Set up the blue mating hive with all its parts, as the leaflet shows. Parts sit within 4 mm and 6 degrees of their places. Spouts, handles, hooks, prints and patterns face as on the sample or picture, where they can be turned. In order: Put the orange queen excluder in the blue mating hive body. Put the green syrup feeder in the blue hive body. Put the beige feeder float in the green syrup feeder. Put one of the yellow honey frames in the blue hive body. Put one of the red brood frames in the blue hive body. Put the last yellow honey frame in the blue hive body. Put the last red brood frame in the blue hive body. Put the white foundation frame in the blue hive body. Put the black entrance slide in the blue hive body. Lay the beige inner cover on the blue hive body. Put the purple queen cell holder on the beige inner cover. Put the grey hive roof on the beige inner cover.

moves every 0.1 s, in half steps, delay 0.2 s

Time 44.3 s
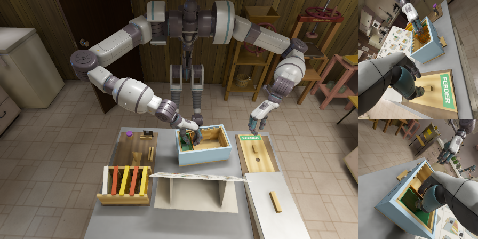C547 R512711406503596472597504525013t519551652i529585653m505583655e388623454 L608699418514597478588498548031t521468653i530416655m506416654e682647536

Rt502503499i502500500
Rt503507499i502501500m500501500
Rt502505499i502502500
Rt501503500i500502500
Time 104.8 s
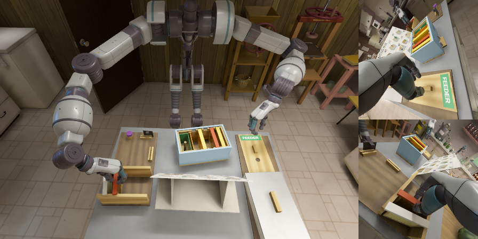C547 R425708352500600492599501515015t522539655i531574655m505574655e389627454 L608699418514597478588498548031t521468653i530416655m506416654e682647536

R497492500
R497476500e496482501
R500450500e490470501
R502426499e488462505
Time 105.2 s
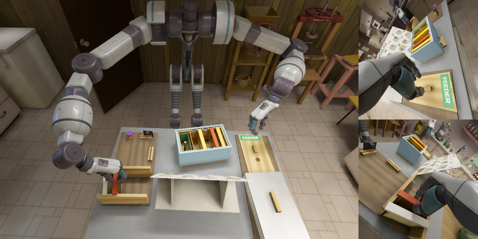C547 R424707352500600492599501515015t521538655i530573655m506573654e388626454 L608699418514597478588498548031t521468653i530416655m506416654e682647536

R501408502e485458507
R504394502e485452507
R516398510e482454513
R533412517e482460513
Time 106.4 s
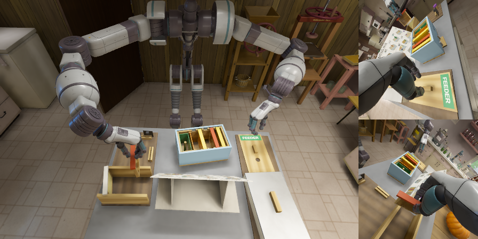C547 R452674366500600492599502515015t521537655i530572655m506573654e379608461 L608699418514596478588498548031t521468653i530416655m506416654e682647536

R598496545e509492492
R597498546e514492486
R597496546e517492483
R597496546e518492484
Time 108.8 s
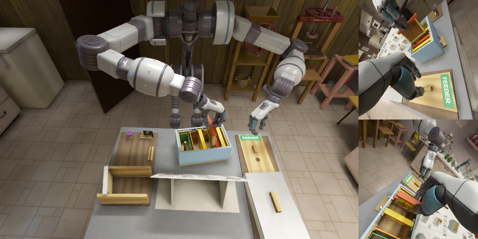C547 R539678409501600491599501515015t521537655i530572655m506573654e409599440 L608699418514597478588498548031t521468653i530416655m506416654e682647536

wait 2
R500502500503502503500
R502506499504502507500
R506516498505502512500
R509528498506502513500
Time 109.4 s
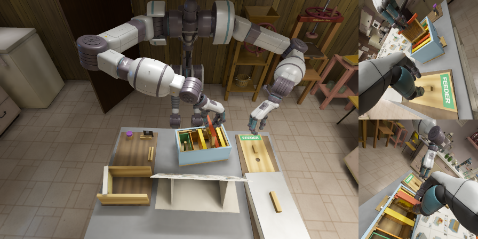C547 R539678409499600492599502514015t521537655i530572655m506573654e409599440 L608699418515597478588498548031t521468653i530416655m506416654e682647536

R504550499506502510500e528510487
R502568499504502505500e518526490
R499576498e512538492
R499570498503500500500e508540494
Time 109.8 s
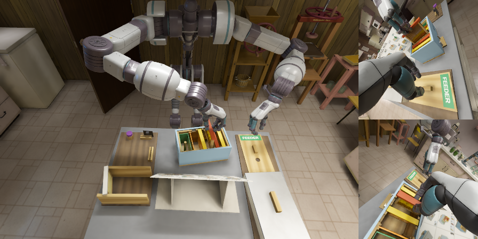C547 R540686409491600496599509513015t521537655i530572655m506573654e415599437 L608699418514597478588498548031t521468653i530416655m506416654e682647536

R500546500e509526495
R501528502e503516497
R500512500e500506500
R500506500e500504500
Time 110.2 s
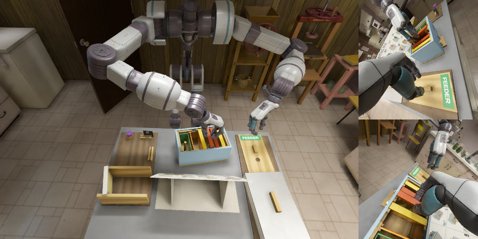C547 R539699409491600498599510513015t521537655i530572655m506573654e417607436 L608699418515597478588498548031t521468653i530416655m506416654e682647536

R500500500
hold
hold
hold
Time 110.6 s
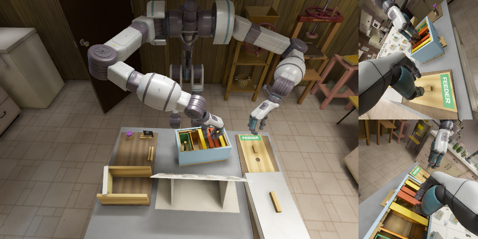C547 R540700409491600498599509513015t521537655i530572655m506573654e418608436 L608699418514597478588498548031t521468653i530416655m506416654e682647536

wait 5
R500502500
R500504500
R502504499
R500504497
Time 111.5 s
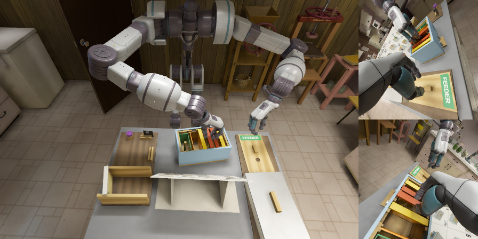C547 R539700409491600497599509513015t521537655i530572655m506573654e417608436 L608699418514597478588498548031t521468653i530416655m506416654e682647536

R502504499
R500506500497500500500
R500508503
R500508503496500498500
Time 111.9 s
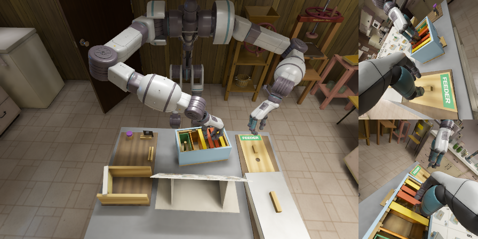C547 R540701409491600497599509513015t521537655i530572655m506573654e418609436 L608699418514597478588498548031t521468653i530416655m506416654e682647536

R500506503
R500502500
hold
hold
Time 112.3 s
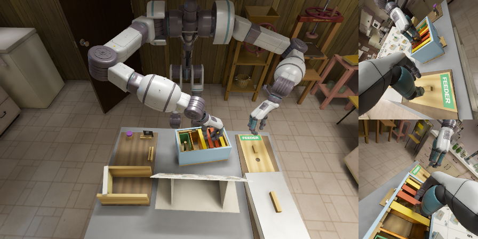C547 R540703409492600495599509513015t521537655i530572655m506573654e417609436 L608699418514597478588498548031t521468653i530416655m506416654e682647536

hold
Rt499503499i500500499m500501500
Rt501500500i500499500m500499500
Rt500499500i500501500m500501500
R500498500
R500490500t500499500i500501500
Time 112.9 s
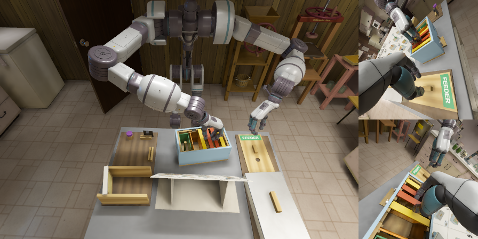C547 R540703409492600495599509513017t521536655i530573655m506574654e417609436 L608699418514597478588498548031t521468653i530416655m506416654e682647536

R497476500t500499500i500501500m500501500e498482501
R493454498t500495500i500505500m500505500e491470505
R485438494t500496499i500508499m500507500e482468510
R455446481t500499499i500506500e459480519
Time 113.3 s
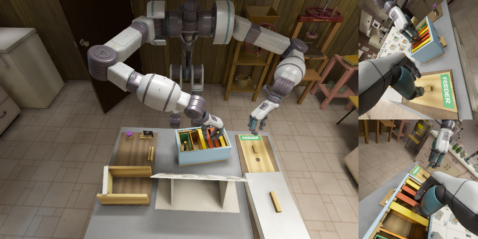C547 R540701409492600495599509513019t521535655i530574655m506575654e417607436 L608699418514597478588498548031t521468653i530416655m506416654e682647536

R422468467500498500500t500502499m500502500e441498529
R401490458500498497500e430514535
R397498453500498497500e433516538
R397508456t500501499i499499499e442520536
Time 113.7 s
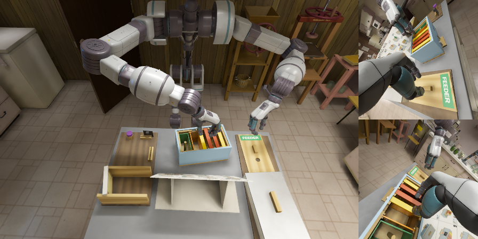C547 R531691405492600495599509513028t521533654i530582655m506581654e409603440 L608699419514597478588498548031t521468653i530416655m506416654e682647536

R402504455499498498500e446518535
R401506458t500501500e449518536
R398506458500498500500e455518533
R399502455499498498500e461512531
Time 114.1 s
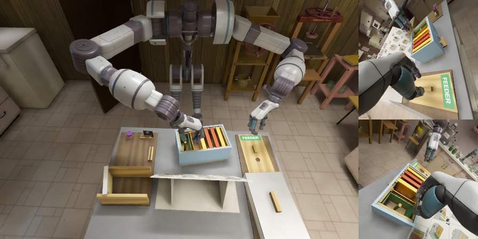C547 R507691394495600494599506515026t522535653i530581654m506581654e392609450 L608699418514597478588498548031t521468653i530416655m506416654e682647536

R400506456e466514528
R400506456500498500500e471514525
R399504455e475510524
R400508456500498500500e478512521
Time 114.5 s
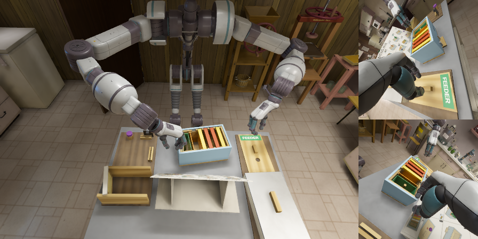C547 R488692386496600494599505516026t522535653i529581654m506581654e386611455 L608699418514597478588498548031t521468653i530416655m506416654e682647536

R402502455499498498500e481508518
R401506458499498498500e488510510
R400506456e491510511
R399504455497498500500e495508507
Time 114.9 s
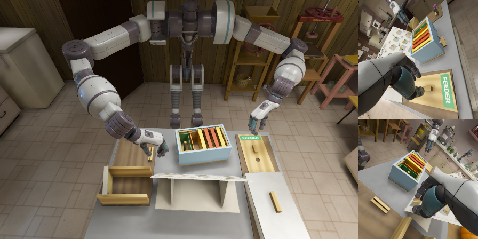C547 R467693376497600494598504518025t522535653i529581654m506581654e381614459 L608699418514597478588498548031t521468653i530416655m506416654e682647536

R400506456e500510500
R401506458500498500500e506510495
R400506456500498500500e512510490
R402504455e518508484
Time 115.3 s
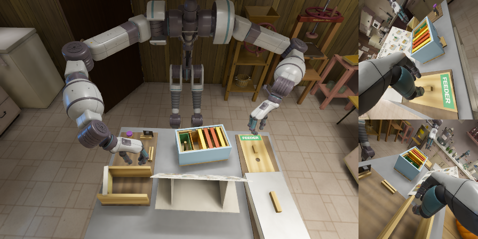C547 R442694365499600493598502519025t522535653i529581654m506581654e380617461 L608699418514597478588498548031t521468653i530416655m506416654e682647536

R403508456498498501500e524510479
R411512460497498500500e529514473
R425520467e532518470
R452526478e527516477
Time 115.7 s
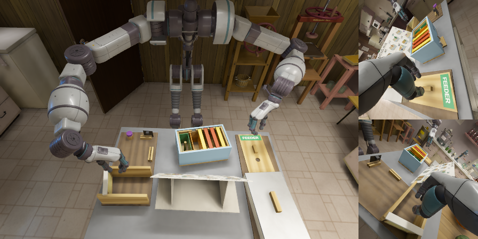C547 R422695356501600492598501521025t522535653i529581654m506581654e385620456 L608699418515596478588498548031t521468653i530416655m506416654e682647536

R480526488500500503500
R495516497
hold
hold
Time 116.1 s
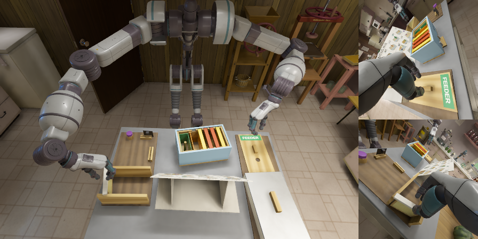C547 R413700352502600492598500521025t522535653i529581654m506581654e389622453 L608699418515596478588498548031t521468653i530416655m506416654e682647536

hold
hold
R503510500
R504520502
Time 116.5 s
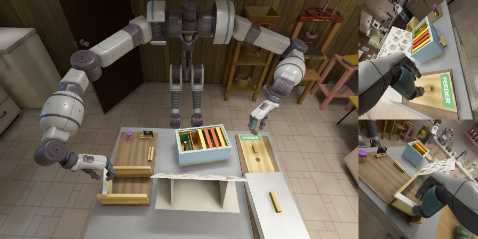C547 R412700352501600492598501521025t522535653i529581654m506581654e389623453 L608699418514596478588498548031t521468653i530416655m506416654e682647536

R504530502
R503530500
R501528502
R500522500
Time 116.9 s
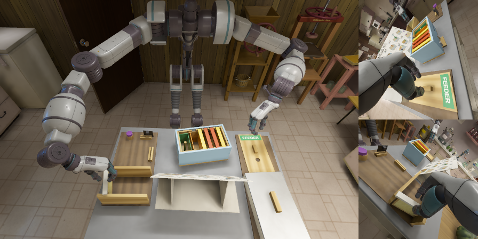C547 R413706352501600492598501521025t522535653i529581654m506581654e390625453 L608699418514597478588498548031t521468653i530416655m506416654e682647536

hold
hold
R501500502
hold
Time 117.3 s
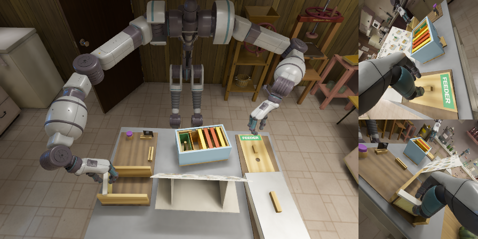C547 R413708352501600492598501521025t522535653i529581654m506581654e391627453 L608699418514597478588498548031t521468653i530416655m506416654e682647536

Rt500508500i501494500m500493500
hold
Ri500494500m500495500
Rt501506499i499494500m500497500
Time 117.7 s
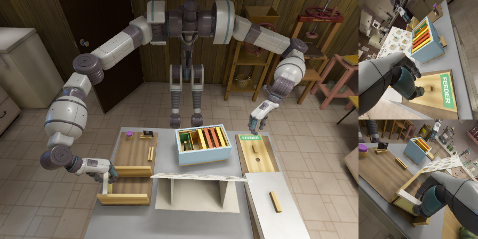C547 R413709352501600492598501521019t522539654i530578654m506577654e390627453 L608699418514597478588498548031t521468653i530416655m506416654e682647536

Rt501509498m500495499
Rt501512497i499494500m500494499
Rt501513496i500492498m500493498
Rt501515496i500490497m500493497
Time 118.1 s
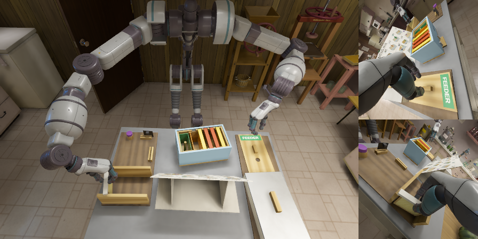C547 R413708352501600492598501521015t522540654i529575656m506575655e390627453 L608699418514597478588498548031t521468653i530416655m506416654e682647536

Rt501516496i501492498m500493496
hold
hold
R500490500
